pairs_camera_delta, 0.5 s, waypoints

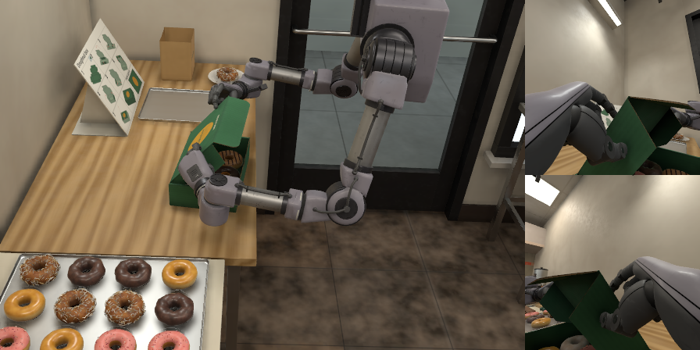R -137 -206 1876, -21 83 -52, -64 -52 -57, 15, tips 15 26 124, 22 69 125, 5 43 68, -11 41 60, -27 38 54. L -167 -48 1645, 0 -20 98, 58 80 16, 26, tips 15 -18 124, 23 -74 126, 5 -43 74, -11 -40 66, -27 -38 59. Base. Camera 1922, 5 -82 -57

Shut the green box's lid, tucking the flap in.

R: position x=+25 y=+26 z=+15 rotation rx=+0.7 ry=-9.7 rz=+3.8 grip=-1 thumb thumb_x=+0 thumb_y=-1 thumb_z=+0 index index_x=+0 index_y=-1 index_z=+1 middle middle_x=+0 middle_y=+0 middle_z=+0 ring ring_x=+0 ring_y=+0 ring_z=+1 little little_x=+0 little_y=+0 little_z=+0 | L: position x=+24 y=+26 z=+13 rotation rx=+1.3 ry=+0.1 rz=+10.3 grip=+2 thumb thumb_x=+1 thumb_y=+2 thumb_z=+0 index index_x=+0 index_y=-1 index_z=+0 middle middle_x=+0 middle_y=+0 middle_z=+0 ring ring_x=+0 ring_y=+0 ring_z=+0 little little_x=+0 little_y=+0 little_z=-1 | base forward=+0 left=+1 turn_left=+0.0
